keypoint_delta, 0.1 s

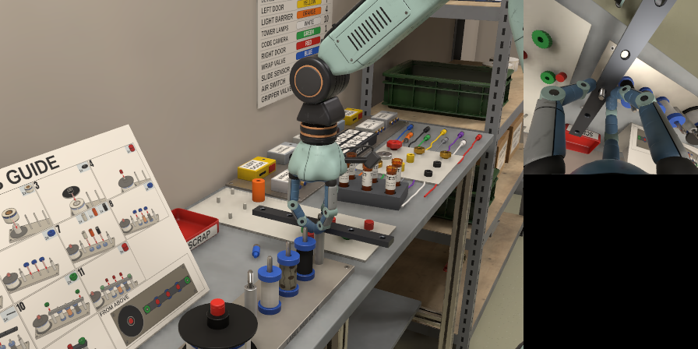R 92 451 959, 1 100 -1, -51 0 -86, 15, tips 0 -32 147, 5 5 146, -6 5 146. Base. Camera 543, 0 35 94, 100 0 0

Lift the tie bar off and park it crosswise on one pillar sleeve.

R500500500492500487507500513t500510497i490493493m510493493 B500500500
